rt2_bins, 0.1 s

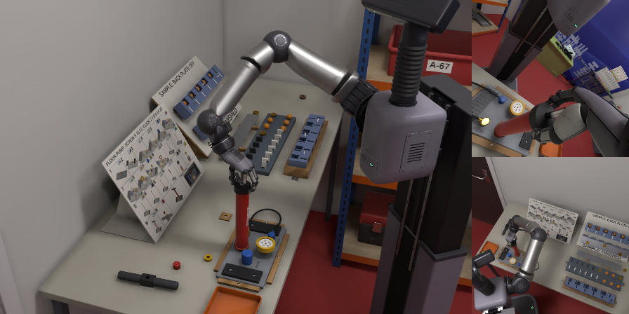R 429 -130 243, 0 0 -100, -66 75 0, 44, tips 12 10 105, 20 67 105, 5 67 106, -8 34 55. Base. Camera 814 1074 1126, -25 -81 -53, -96 29 0

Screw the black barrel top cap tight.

0 128 128 128 128 128 103 167 128 127 128 128 129 128 128 128 128 128 128 128 128 128 128
